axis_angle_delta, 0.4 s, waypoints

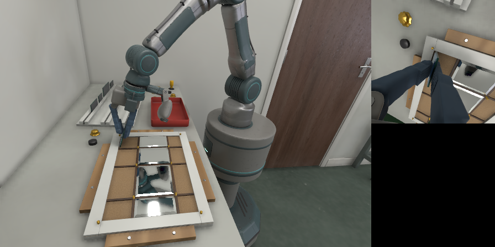R 536 232 51, 26 7 -96, -96 0 -26, 4. Base. Camera 440 808 405, -17 -86 -48, -99 15 8

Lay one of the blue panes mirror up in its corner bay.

position: 0.0 -0.1 -0.2; rotation: -1.00 -0.07 0.02 3.3; gripper: 0.0
base: 0.0 0.0 0.0
